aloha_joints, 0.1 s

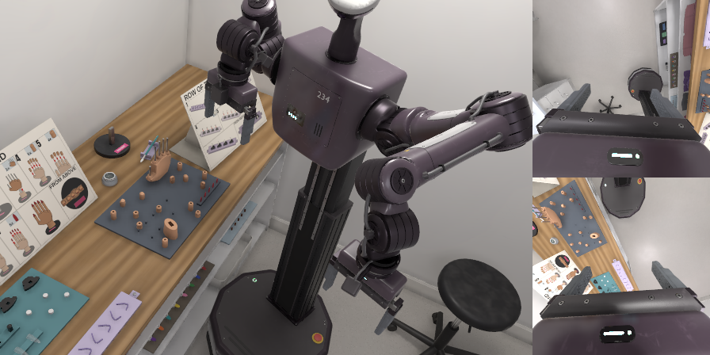R joints 170 14 -130 113 -44 65 -172, 372 -51 1398, 0 0 -100, 0 100 0, 110. L joints -21 137 18 92 -77 43 114, 472 414 1324, 0 0 -100, 0 -100 0, 110. Torso joints 919. Base. Camera 1032 569 2064, -60 -44 -66, -69 71 15
[-0.370, 2.398, 0.320, 1.600, -1.340, 0.751, 1.988, 1.00, 2.966, 0.252, -2.274, 1.969, -0.772, 1.136, -3.006, 1.00, 0.919, 0.000, 0.000, 0.000]

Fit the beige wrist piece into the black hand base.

[-0.371, 2.400, 0.321, 1.600, -1.340, 0.752, 1.989, 1.00, 2.956, 0.261, -2.274, 1.988, -0.769, 1.115, -3.001, 0.64, 0.919, 0.000, 0.000, 0.000]
